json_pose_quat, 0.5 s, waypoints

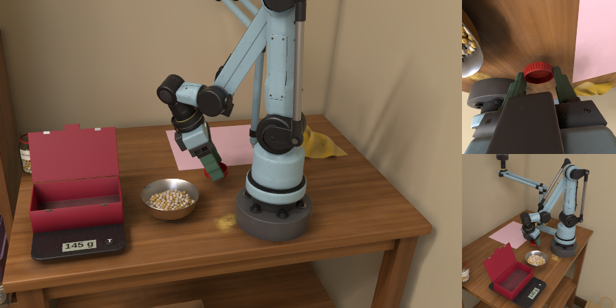R 90 -150 870, -46 1 -89, -14 -99 6, 53. Camera 335 819 1450, -24 -84 -48, -97 25 5
{"arm": {"position": [0.090, -0.150, 0.870], "rotation": [0.013, 0.969, -0.077, -0.234], "gripper": 0.053}}

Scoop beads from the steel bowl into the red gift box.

{"arm": {"position": [0.150, -0.129, 0.926], "rotation": [0.185, 0.869, -0.450, -0.096], "gripper": 0.043}}
